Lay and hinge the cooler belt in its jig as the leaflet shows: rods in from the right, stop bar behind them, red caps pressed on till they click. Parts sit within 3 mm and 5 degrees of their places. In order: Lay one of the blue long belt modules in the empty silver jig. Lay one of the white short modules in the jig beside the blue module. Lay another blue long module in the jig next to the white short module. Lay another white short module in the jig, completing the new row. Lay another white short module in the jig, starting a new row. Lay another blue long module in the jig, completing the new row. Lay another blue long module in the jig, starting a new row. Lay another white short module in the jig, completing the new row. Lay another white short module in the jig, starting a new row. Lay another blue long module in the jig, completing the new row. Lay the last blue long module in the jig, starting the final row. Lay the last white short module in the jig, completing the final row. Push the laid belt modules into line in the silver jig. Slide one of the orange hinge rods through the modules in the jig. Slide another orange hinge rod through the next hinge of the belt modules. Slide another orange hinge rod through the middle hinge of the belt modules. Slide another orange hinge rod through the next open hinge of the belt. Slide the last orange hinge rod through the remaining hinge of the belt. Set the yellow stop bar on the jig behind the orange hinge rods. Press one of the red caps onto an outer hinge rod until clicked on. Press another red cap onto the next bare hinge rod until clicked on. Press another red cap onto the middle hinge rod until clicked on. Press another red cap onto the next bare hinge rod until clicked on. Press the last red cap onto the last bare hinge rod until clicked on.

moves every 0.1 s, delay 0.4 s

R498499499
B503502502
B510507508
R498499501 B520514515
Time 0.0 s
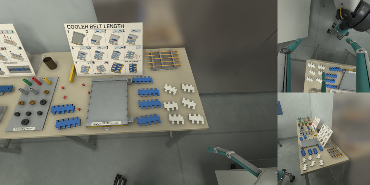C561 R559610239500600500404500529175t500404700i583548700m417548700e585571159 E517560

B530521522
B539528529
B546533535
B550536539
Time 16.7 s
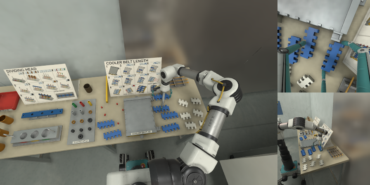C561 R545745371499598483510517598145t500422700i569539700m431539700e597630323 E494560

Rt500495499i499503499m502503499
hold
Ri498503500
Ri496501500m503501500
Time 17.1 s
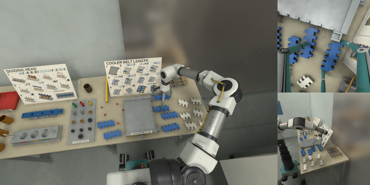C561 R545745371499598483510517598138t500428700i568536700m432536700e596630323 E494560

hold
Rm504500501
Ri495499501
Rm505499501
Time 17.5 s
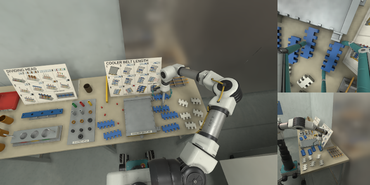C561 R545745371499598483510517598144t500423699i569540699m431539699e597630323 E494560

Ri495498501
R499497499i495498501m506498501
R499496499i494498501
R499494499i494498502
R499491499m507498501
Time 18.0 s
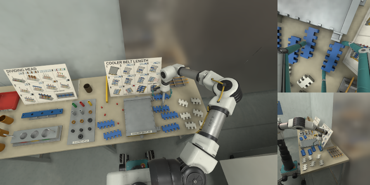C561 R545745371499598483510517598144t500423699i568540699m431540699e596630323 E494560

R500487498i493498502
R500482498m507497501
R500476495m508497502
R500468490i493498501
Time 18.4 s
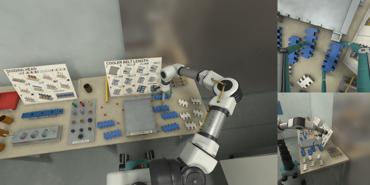C561 R545744371499598483510517598144t500423699i568539699m431540699e597630323 E494560

R499461482i492498501e514485484
R497456473m508498501
R492459463m509498501
R486468455i491498500m509499501
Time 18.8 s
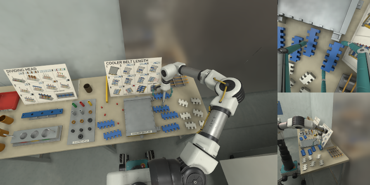C561 R545739370499598483510517598143t500423699i568539700m432538699e598626321 E494560

R478480447499500500500
R473490442m509499501
R469496439498500500500i491498501m510499501
R468498438
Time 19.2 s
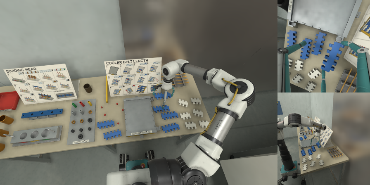C561 R543725361499599483510517598142t500423699i568539700m432538700e603619313 E494560

R467498437i490498501
R467498437m510499501
R468499438499499501500i490498502e492492501
R469502440m511499501e488493505
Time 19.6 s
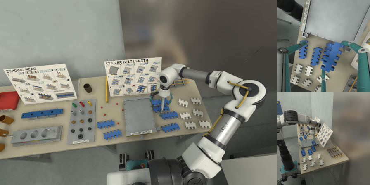C561 R535722343499598483510517598142t500423699i568538699m432538700e604614310 E494560

R473508447i489498502e485495508
R478515457499500500500e482498512
R484520469
R491520482i488498502m511499501
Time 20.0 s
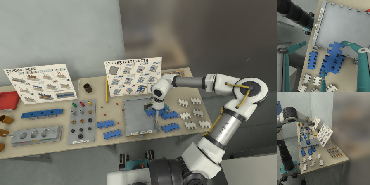C561 R525722322499598482509518598142t500423699i568538699m432538700e600610311 E494560

R496515492
R498509497m512499501
R499504498i487498501
R499501499m512498501
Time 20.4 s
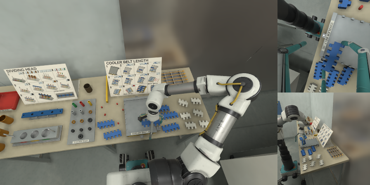C560 R518727309499598481509519598142t500423699i568539699m433539699e593609316 E494560

hold
hold
Rm513498501
Ri487498501m513497501 B500501500
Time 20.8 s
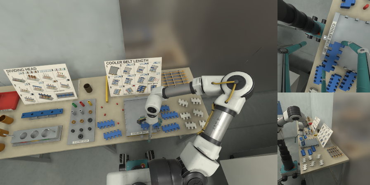C561 R517730308499598481509519598142t500423699i568538699m432539699e592610317 E494560

B500503500
Rm513497501 B500504501
R498499499500500500500i486498502m514497502 B500506501
B500507501
B500509501
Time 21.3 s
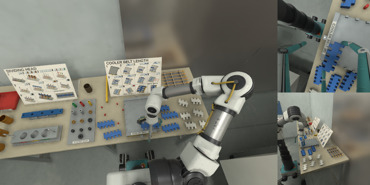C561 R517730308499598481509519598142t500423699i568538699m432539699e591610317 E494560

B500509501
Ri485498502 B500510501
B500510502
Rm515497502 B500510502
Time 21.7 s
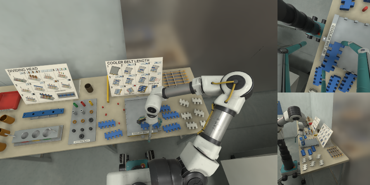C561 R517730308499598481509519598142t500423699i568539699m433539699e591610317 E494560

Ri485497502 B500510502
B500510501
Ri484497502 B500510501
B500509501
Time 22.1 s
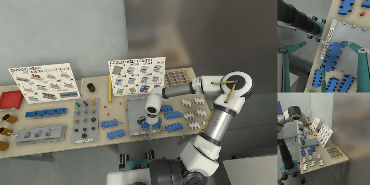C561 R517730308499598481509519598142t500423699i567539699m432539699e591610317 E494560

B500507501
B500506501
Ri484496502m516497502 B500504501
B500503500
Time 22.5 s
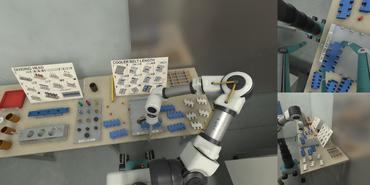C561 R517730308499598481509519598142t500423699i567539699m433539699e591610317 E494560

Ri483496502 B500503500
B500511502
B499522504
Rm517497502 B499530504
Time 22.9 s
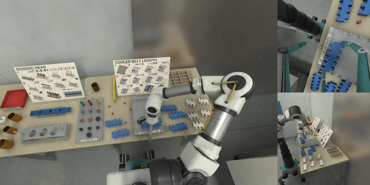C561 R518730308499598481509519598142t500423699i567539699m433539699e593610317 E494560

B500527503
B500515502
hold
Ri483496501
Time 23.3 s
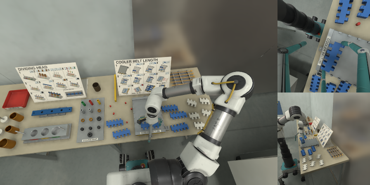C561 R515730308498598481509520598142t500423699i567539700m432539699e585610317 E494560

Rm518497502
R503499500i482496501
hold
hold
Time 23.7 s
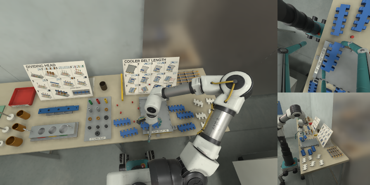C560 R520730308500598481509519598142t500423699i567539699m433539699e598610317 E494560

Ri482497502
hold
Rm519496502
hold
